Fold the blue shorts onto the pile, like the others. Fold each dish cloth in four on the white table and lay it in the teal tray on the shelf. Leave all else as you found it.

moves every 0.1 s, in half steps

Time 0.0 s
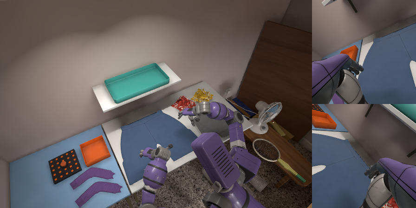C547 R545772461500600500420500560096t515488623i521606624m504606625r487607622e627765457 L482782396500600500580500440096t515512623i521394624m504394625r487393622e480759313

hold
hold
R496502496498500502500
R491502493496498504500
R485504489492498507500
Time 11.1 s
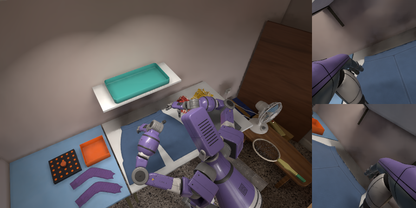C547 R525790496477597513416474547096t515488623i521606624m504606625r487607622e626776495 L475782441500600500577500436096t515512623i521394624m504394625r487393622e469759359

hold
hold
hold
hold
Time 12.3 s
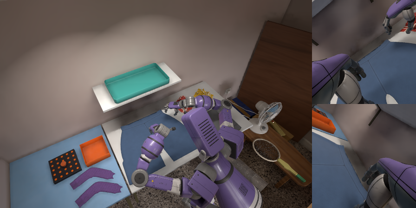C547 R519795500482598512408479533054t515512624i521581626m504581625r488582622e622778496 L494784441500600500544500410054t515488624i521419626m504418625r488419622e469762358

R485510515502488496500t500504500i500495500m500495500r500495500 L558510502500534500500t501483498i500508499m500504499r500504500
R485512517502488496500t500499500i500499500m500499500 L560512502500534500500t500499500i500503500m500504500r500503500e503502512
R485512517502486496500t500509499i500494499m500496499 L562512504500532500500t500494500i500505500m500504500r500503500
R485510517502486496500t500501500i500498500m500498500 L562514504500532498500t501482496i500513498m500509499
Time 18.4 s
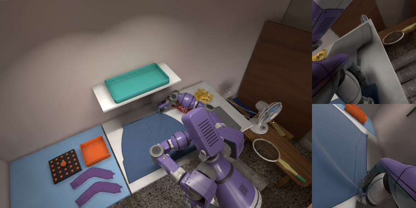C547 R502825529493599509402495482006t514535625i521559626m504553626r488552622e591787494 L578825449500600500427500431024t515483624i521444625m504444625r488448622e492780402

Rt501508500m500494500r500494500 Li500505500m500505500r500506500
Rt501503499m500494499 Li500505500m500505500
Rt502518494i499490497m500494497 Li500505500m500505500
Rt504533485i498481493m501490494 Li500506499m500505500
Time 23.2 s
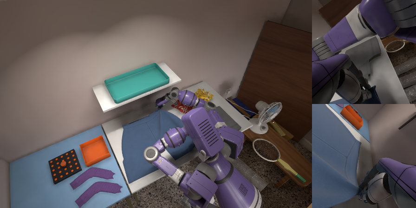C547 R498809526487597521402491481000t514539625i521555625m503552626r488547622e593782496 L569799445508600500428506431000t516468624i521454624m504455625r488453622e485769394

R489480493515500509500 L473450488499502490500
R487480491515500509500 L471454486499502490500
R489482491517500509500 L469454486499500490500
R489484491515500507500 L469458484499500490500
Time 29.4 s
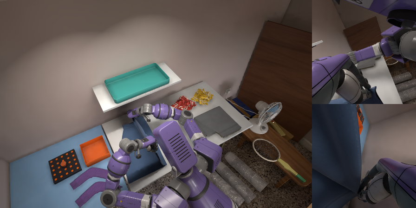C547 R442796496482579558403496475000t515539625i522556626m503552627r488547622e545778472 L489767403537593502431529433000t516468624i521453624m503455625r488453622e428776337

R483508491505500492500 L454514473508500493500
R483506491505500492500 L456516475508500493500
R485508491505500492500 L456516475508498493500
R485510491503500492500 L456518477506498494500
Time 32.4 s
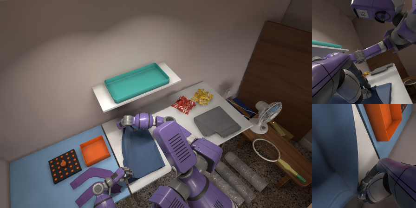C547 R427811487514568572411540480000t515540625i522556626m503552627r488547622e514774455 L448806381565567535456572446000t516467624i521452625m504453626r488453622e442809294

hold
R500502502
hold
hold
R498506498 L492508495498500506500
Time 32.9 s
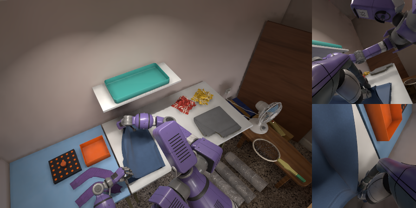C547 R427811487514568572411540480000t515540625i522556626m503552627r488547622e514774455 L448806381565567535455571446000t516467624i521452625m504453626r488453622e442809294

R494512496 L483518491495500512500
R492518497 L479524489491500515500
R492518497 L481524489491500515500
R494518496 L483526489491500515500
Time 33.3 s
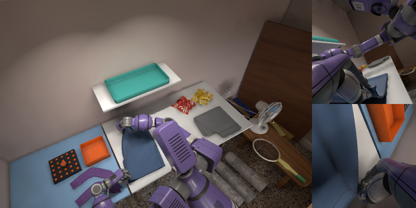C547 R426814486514568572411540480000t515540625i522556626m503552627r488547622e513776454 L445811379559574532449564443000t516467624i521452625m504453626r488453622e441807294

R494516496 L485528489491500517500
R494518498 L485526491491500519500
R494518498 L487526491489500519500
R494520498 L489528491489500519500
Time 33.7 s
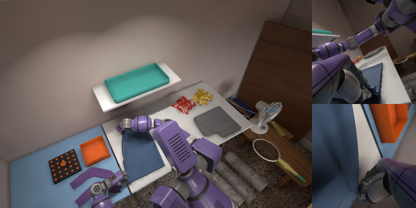C547 R425818485514568572411540480000t515540625i522556626m503552627r488547622e511778453 L441818377548584525441552438000t516467624i521453625m504452626r488452622e441806293

R496518498 L491528493489500519500e495486492
R498512498 L494518494493500513500
hold
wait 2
Rt504535481i498480491m501488493r500502500 Lt504467485i497518490m501510493r500499500
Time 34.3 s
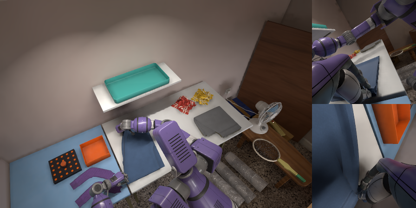C547 R424820485514568572411540480000t515540625i522556626m503552627r488547622e511779452 L440821376541588522437545437000t515467624i521453625m504452626r487452622e440804292

Rt502515492i499494496m501501497r500508500 L500498500500500500500t502484494i499499499m500495498r499489501
Rt500490500i500511500m501513500r499518501 Lt500504500i500484502m499481500r499480500
Rt501481501i502516500m502518500r499523500 Lt499512501i500477501m499479500r500478499
Rt501477501i501517500m502516499r500517500 Lt499518502i500478499m499482499r501484499
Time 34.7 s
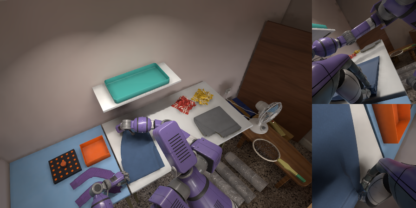C547 R424820485514568572411541480014t515534624i521564625m504562626r487563623e511779452 L440821376541588522437545437015t515468623i521440626m504436626r487435622e440804292

Rt500485500i500510500m501511499r501509499 Lt500512501i500486499
Rt500495500i500503500r501504499 Lt500504500i500495499m499497499
Ri500499500m500502500
Rt500501500 Lt500499500i500501500
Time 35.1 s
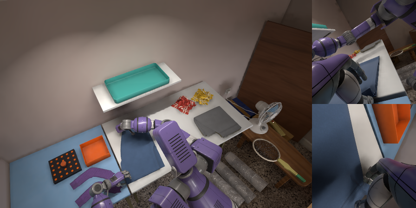C547 R424820485514568572411540480038t515520625i521573625m505573625r488573621e511779452 L440821376541588522437545437038t515480624i521427625m504427625r488427622e440804292

Ri500499500
Rt500501500
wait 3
R485498493498500504500t500494500i500506500m499505500r500506500 L491498493495500512500t500507500i500494500m500493500r500494500
R473498484497500508500t500490500i500510500m499510500r500510500 L481496485488500525500t500510500i500490500m500490500r500490500
R470496480497500508500m500509500 L477492484484500529500
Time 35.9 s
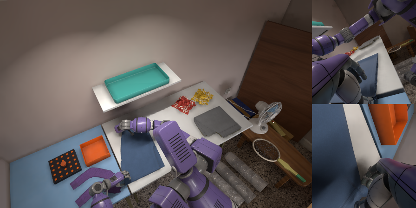C547 R421820484512569571410538479046t515517625i521578625m504578625r488578621e509779451 L437820374534592518434537435047t515484624i521422625m504422625r488422622e439802292

R477494484495500508500 L479490487484500529500
R485490489493500511500e500492500 L483486491484496529500
R493484490491502513500 L488480497486492525500t500501500
R503464490485504517500 L486460507491484519500
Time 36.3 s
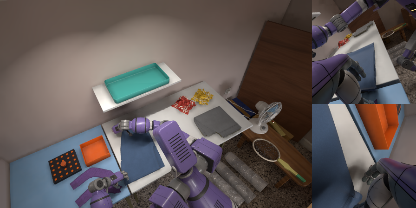C547 R418819481508572569408531478056t515511625i521582625m504583625r488583621e509778450 L433818372516598509430518431056t515489624i521417625m504418625r488417622e437796291

R511448487477504520500 L481438517495474510500
R515440487474504524500 L478428530499468508500
R515446483474506522500 L477436536498468506500
R515462483477510518500 L477460540500466504500
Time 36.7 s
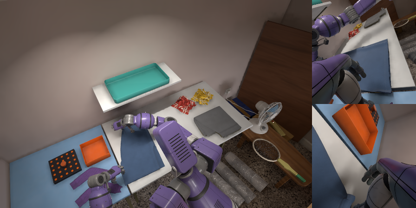C547 R420807477498584554403511478057t515511625i521582625m504583625r488583621e516777457 L428805377506600507445509417057t515489624i521417625m504418625r488417622e434792295

R515476483479512512500 L479480542502466502500
R517486485481514509500 L481490543504466502500
R517486487481514509500 L481492545504466500500
R519488487481516509500 L482492549504466500500
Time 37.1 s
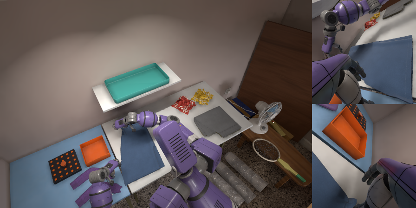C547 R423803473495591542401501486057t515511625i521582625m504583625r488583621e521778461 L424802386503599510467510406057t515489624i521417625m504418625r488417622e433791299

R521490486480516507500e523500516 L484494551504466500500
R523490486482514507500 L484494555504466502500e492496525
R525490488483514509500 L484496557504464502500
R527492488481516509500 L486494559504466502500
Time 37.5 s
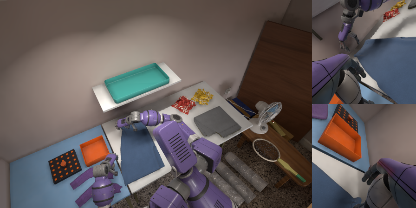C547 R428801470493595530400493498057t515511625i521582625m504583625r488583621e526778464 L420800398500599512492512401057t515489624i521417625m504418625r488417622e431791305

R529494488481516509500 L487496565504466500500
R529492490481514509500 L487498567504466500500
R531496490480514507500 L487498571504466502500
R531496490480514507500 L489498575504466502500
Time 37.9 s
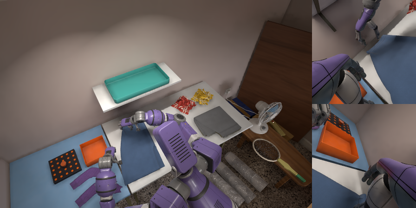C547 R434800467489598518401487510057t515511625i521582625m504583625r488583621e533782467 L417800412497599514516515402057t515489624i521417625m504418625r488417622e429791317

R533498488480514507500 L490498579504466502500
R537498489481516509500 L492500583504464502500
R535500491483514509500 L492500579504466502500
R522500494488508505500 L496500550502480500500
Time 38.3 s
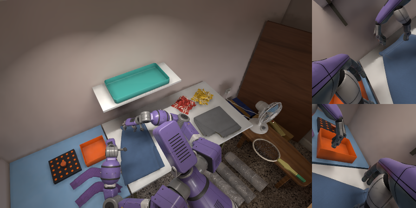C547 R440800465484598507404483521057t515511625i521582625m504583625r488583621e540785470 L415799427494599516537517409057t515489624i521417625m504418625r488417622e430791332

hold
hold
L500502498500500502500
hold
